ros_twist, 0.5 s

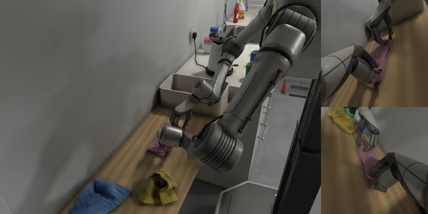R 481 39 25, 12 13 -99, 66 73 17, 24, tips 15 30 134, 25 71 135, 7 71 135, -11 71 131. L 492 202 26, 11 -14 -98, -57 80 -18, 24, tips 15 -30 134, 25 -71 135, 6 -71 135, -11 -71 131. Camera 139 1014 818, 35 -77 -54, -92 -38 -6

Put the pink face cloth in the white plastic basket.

right_twist: {linear: {x: -0.012, y: -0.015, z: 0.002}, angular: {x: 0.00, y: 0.00, z: 0.00}}
right_gripper: {position: 0.024}
right_thumb: {thumb_x: 0.000, thumb_y: 0.000, thumb_z: 0.000}
right_index: {index_x: 0.000, index_y: 0.000, index_z: 0.000}
right_middle: {middle_x: 0.000, middle_y: 0.000, middle_z: 0.000}
right_ring: {ring_x: 0.000, ring_y: 0.000, ring_z: 0.000}
left_twist: {linear: {x: -0.012, y: 0.016, z: 0.003}, angular: {x: 0.00, y: 0.00, z: 0.00}}
left_gripper: {position: 0.024}
left_thumb: {thumb_x: 0.000, thumb_y: 0.000, thumb_z: 0.000}
left_index: {index_x: 0.000, index_y: 0.000, index_z: 0.000}
left_middle: {middle_x: 0.000, middle_y: 0.000, middle_z: 0.000}
left_ring: {ring_x: 0.000, ring_y: 0.000, ring_z: 0.000}
